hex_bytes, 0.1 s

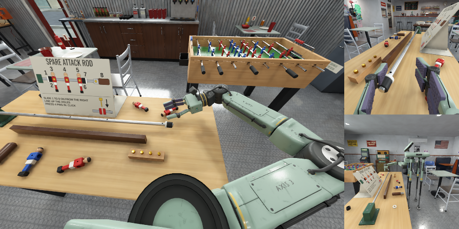R -15 383 372, -95 25 -20, -21 0 98, 60. Base. Camera 494, 0 74 68, 100 0 0

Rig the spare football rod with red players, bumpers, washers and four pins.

8488FC8888F374B79929D800800800
